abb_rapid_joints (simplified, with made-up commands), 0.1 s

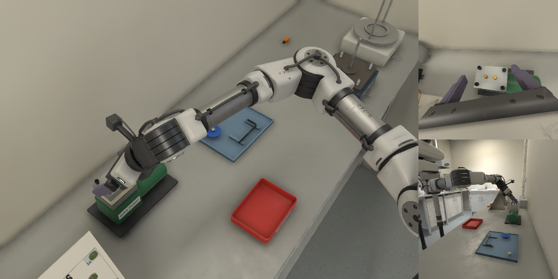R joints 31 96 -89 105 60 -72 67, 836 219 160, 63 15 -76, 24 -97 1, 99. Torso joints 607. Base. Camera 379 533 866, 36 -55 -75, -82 -57 3
MoveAbsJ [30.6,96.4,-88.6,105.0,59.9,-71.5,66.6], v10, fine, tool0;
g_MoveTo 98.7;
Set_torso [607.4];
Set_base [0.0,0.0,0.0];

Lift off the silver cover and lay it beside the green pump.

MoveAbsJ [25.3,96.7,-92.1,104.3,51.8,-81.4,85.5], v300, fine, tool0;
